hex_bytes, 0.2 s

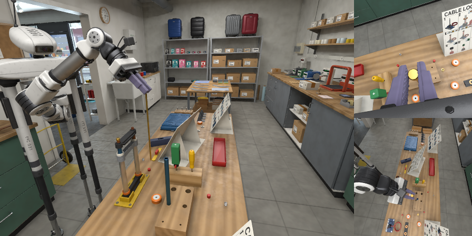R -109 125 619, 66 72 -21, -30 -1 -96, 15. Base. Camera 685, -1 35 94, 100 3 0

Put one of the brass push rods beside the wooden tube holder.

7FB94EA027767F7890FFF800800800
